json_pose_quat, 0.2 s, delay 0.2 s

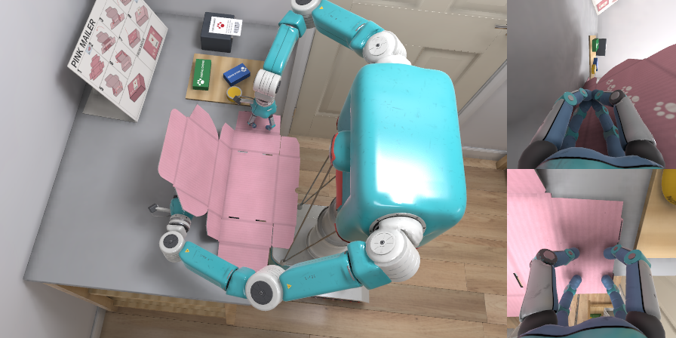R 352 -230 865, 1 0 -100, -71 -71 -1, 50, tips 0 -32 123, 32 0 123, 0 32 122, -31 0 122. L 547 51 922, -4 -98 -17, 70 -15 70, 3, tips 0 8 123, 7 0 123, 0 -8 122, -7 0 123. Base. Camera 365 531 2115, 0 -42 -91, -99 -10 5
{"right": {"position": [0.352, -0.230, 0.865], "rotation": [0.001, -0.924, 0.383, -0.004], "gripper": 0.050, "thumb": [0.000, -0.032, 0.123], "index": [0.032, 0.000, 0.123], "middle": [0.000, 0.032, 0.122], "ring": [-0.031, 0.000, 0.122]}, "left": {"position": [0.547, 0.051, 0.922], "rotation": [0.589, 0.714, 0.277, -0.257], "gripper": 0.003, "thumb": [0.000, 0.008, 0.123], "index": [0.007, 0.000, 0.123], "middle": [0.000, -0.008, 0.122], "ring": [-0.007, 0.000, 0.123]}, "base": [0.000, 0.000, 0.000]}

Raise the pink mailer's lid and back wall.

{"right": {"position": [0.348, -0.232, 0.852], "rotation": [0.000, -0.923, 0.384, -0.001], "gripper": 0.053, "thumb": [0.000, -0.032, 0.124], "index": [0.033, 0.000, 0.124], "middle": [0.000, 0.033, 0.124], "ring": [-0.034, 0.000, 0.124]}, "left": {"position": [0.508, -0.012, 0.956], "rotation": [0.584, 0.755, 0.178, -0.236], "gripper": 0.001, "thumb": [0.000, 0.005, 0.121], "index": [0.002, 0.000, 0.120], "middle": [0.000, -0.005, 0.121], "ring": [-0.003, 0.000, 0.120]}}
